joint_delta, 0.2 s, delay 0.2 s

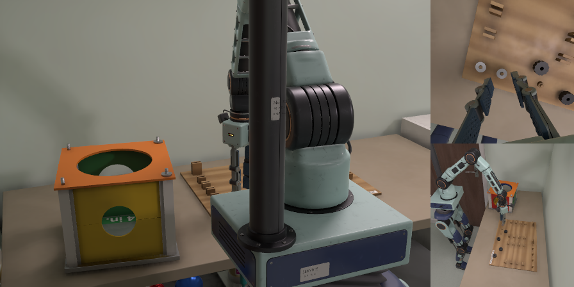R joints 6 45 -3 104 5 31 -44, 518 -67 81, 1 1 -100, 52 -85 0, 38. Torso joints 438. Base. Camera -786 460 696, 89 -31 -33, -34 -94 -2

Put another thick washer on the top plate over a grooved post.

R498517501495500487502500 B500500500
